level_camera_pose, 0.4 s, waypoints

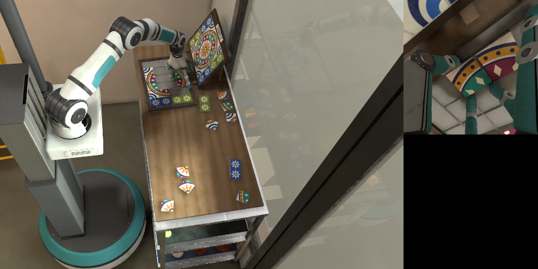R 11 1498 1361, 10 100 2, -97 10 -23, 60, tips 0 -39 146, 101 -33 139, 22 31 146, -21 31 146, -100 -32 139. Base. Camera 1539, 7 83 55, 100 -9 0
R503874590510600502403510477060t500500500i500500500m500500500r500500500l500500500 B500500500

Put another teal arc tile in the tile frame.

R503873590510600502403510477066i502499498m504505501r497502500l500499499
